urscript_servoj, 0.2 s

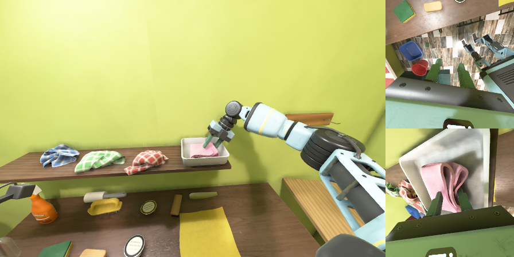R joints 107 50 -88 70 116 -80 39, 572 -307 331, 16 49 -86, -27 -81 -52, 35. L joints 91 55 -61 130 103 -111 32, 316 238 317, -1 0 -100, -70 -71 0, 41. Torso joints 513. Base. Head -22 22. Camera 104 -35 646, 86 -35 -38, -37 -93 0
servoj([1.8589, 0.8678, -1.5352, 1.2190, 2.0287, -1.3925, 0.6721]) # right
rq_move(173) # right
servoj([1.5912, 0.9548, -1.0568, 2.2716, 1.7902, -1.9330, 0.5590]) # left
rq_move(161) # left
set_torso([0.513])
set_base([0.000, 0.000, 0.0000])
set_head([-0.3827, 0.3856])

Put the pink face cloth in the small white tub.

servoj([1.8846, 0.8474, -1.5541, 1.2090, 1.9909, -1.4289, 0.6905]) # right
rq_move(140) # right
